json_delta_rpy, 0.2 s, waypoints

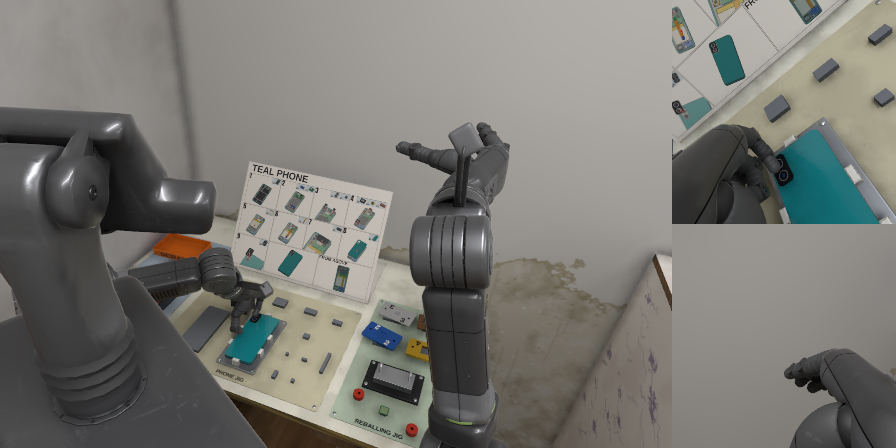R 457 30 591, 38 92 0, 92 -38 10, 96, tips 15 -12 123, 21 106 124, 4 106 125, -13 107 122, -28 104 102. L 347 400 31, -14 -7 -99, -87 -47 16, 37, tips 14 -10 114, 15 -81 113, 6 -43 74, -10 -40 66, -21 -39 60. Base. Camera -33 -291 814, 57 62 -54, 75 -66 5

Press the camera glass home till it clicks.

{"right": {"rotation": {"roll": 0.1, "pitch": 0.1, "yaw": 0.0}, "thumb": {"thumb_x": 0.0, "thumb_y": 0.1, "thumb_z": 0.0}, "index": {"index_x": 0.0, "index_y": -0.1, "index_z": 0.0}, "ring": {"ring_x": 0.0, "ring_y": -0.1, "ring_z": 0.0}}, "left": {"position": {"x": -4.1, "y": -1.7, "z": -18.0}, "rotation": {"roll": -0.2, "pitch": 0.6, "yaw": 0.0}, "grip": 0.40, "thumb": {"thumb_x": 0.5, "thumb_y": -0.1, "thumb_z": -0.5}, "index": {"index_x": 0.1, "index_y": -4.2, "index_z": 2.9}, "middle": {"middle_x": 0.0, "middle_y": -0.1, "middle_z": -0.8}, "ring": {"ring_x": 0.0, "ring_y": -0.1, "ring_z": 0.0}, "little": {"little_x": -0.3, "little_y": 0.5, "little_z": -0.4}}, "base": {"forward": -1.0, "left": 0.1, "turn_left": 0.0}}
